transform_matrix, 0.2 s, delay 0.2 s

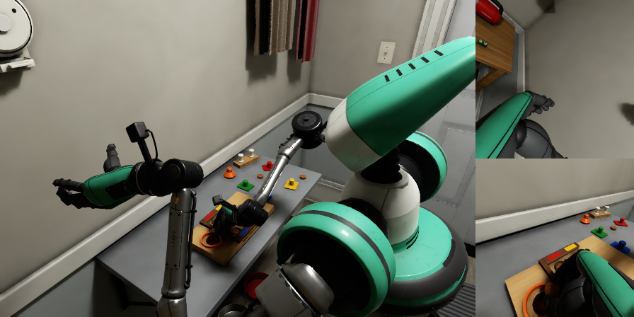R 484 68 64, 40 35 -85, 67 -74 2, 12, tips 15 29 124, 15 67 125, 7 45 63, -10 42 56, -22 42 51. L 493 396 456, 99 -14 -4, -12 -93 35, 96, tips 15 12 123, 21 -106 124, 4 -106 125, -13 -107 122, -28 -104 102. Base. Camera -78 595 771, 57 -65 -50, -76 -65 -1
right matrix: 0.619 0.674 0.403 0.484 0.576 -0.739 0.349 0.068 0.533 0.016 -0.846 0.064; gripper: 0.012; thumb: 0.015 0.029 0.124; index: 0.015 0.067 0.125; middle: 0.007 0.045 0.063; ring: -0.010 0.042 0.056; little: -0.022 0.042 0.051
left matrix: 0.084 -0.120 0.989 0.493 0.340 -0.930 -0.141 0.396 0.937 0.348 -0.037 0.456; gripper: 0.096; thumb: 0.015 0.012 0.123; index: 0.021 -0.106 0.124; middle: 0.004 -0.106 0.125; ring: -0.013 -0.107 0.122; little: -0.028 -0.104 0.102
base: 0.000 0.000 0.000

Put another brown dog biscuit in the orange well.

right matrix: 0.589 0.712 0.383 0.481 0.605 -0.702 0.375 0.089 0.536 0.011 -0.844 0.044; gripper: 0.000; thumb: 0.016 0.038 0.121; index: 0.017 0.057 0.122; ring: -0.010 0.043 0.056; little: -0.021 0.042 0.051
left matrix: 0.083 -0.121 0.989 0.493 0.339 -0.930 -0.142 0.396 0.937 0.347 -0.037 0.456
